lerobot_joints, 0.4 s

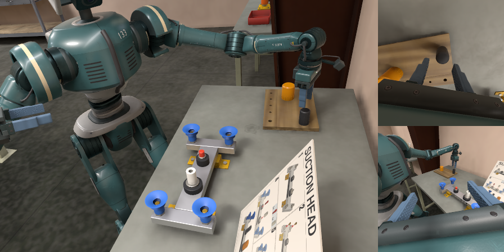R joints 2 50 37 120 -42 91 -52, 303 -274 1187, 11 98 -18, 98 -7 20, 110. L joints 61 47 -39 61 -122 105 14, 543 461 961, 0 0 -100, 22 -98 0, 51. Torso joints 419. Base. Camera 984 -350 1500, -67 48 -57, 64 75 -13
{"right_j1.pos": 2.2, "right_j2.pos": 50.4, "right_j3.pos": 37.1, "right_j4.pos": 119.8, "right_j5.pos": -42.2, "right_j6.pos": 90.7, "right_j7.pos": -52.4, "right_grip.pos": 100, "left_j1.pos": 61.3, "left_j2.pos": 47.4, "left_j3.pos": -38.6, "left_j4.pos": 61.5, "left_j5.pos": -121.8, "left_j6.pos": 104.5, "left_j7.pos": 13.6, "left_grip.pos": 46, "t1.pos": 418.8, "forward.pos": 0.0, "left.pos": 0.0, "turn_left.pos": 0.0}

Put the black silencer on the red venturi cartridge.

{"right_j1.pos": 2.1, "right_j2.pos": 50.4, "right_j3.pos": 37.2, "right_j4.pos": 119.9, "right_j5.pos": -42.2, "right_j6.pos": 90.7, "right_j7.pos": -52.4, "right_grip.pos": 100, "left_j1.pos": 58.2, "left_j2.pos": 45.5, "left_j3.pos": -40.0, "left_j4.pos": 57.9, "left_j5.pos": -122.7, "left_j6.pos": 99.0, "left_j7.pos": 13.1, "left_grip.pos": 46, "t1.pos": 418.8, "forward.pos": -0.1, "left.pos": -0.2, "turn_left.pos": 0.0}
